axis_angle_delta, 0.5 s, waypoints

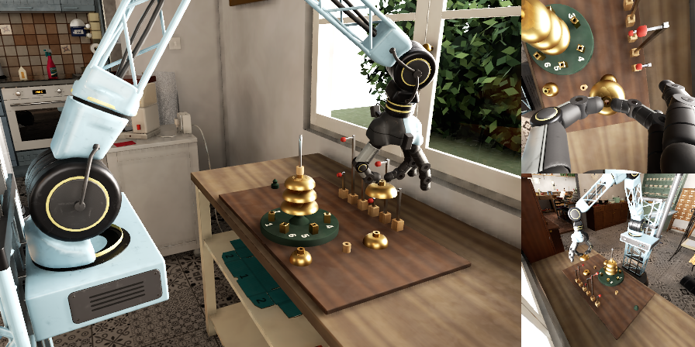R 717 -58 191, 8 24 -97, 95 -30 1, 10, tips 0 -19 158, 30 95 177, 0 14 160, -30 95 176. Base. Camera 41 -703 529, 45 83 -33, 88 -48 -2

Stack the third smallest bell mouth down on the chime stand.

position: -6.0 15.4 12.7; rotation: 0.48 0.88 0.02 0.8; gripper: 0.0; thumb: 0.0 0.9 -0.5; index: 0.0 0.0 0.0; middle: 0.0 -1.4 -0.8; ring: 0.0 0.0 0.0
base: 0.0 0.0 0.0
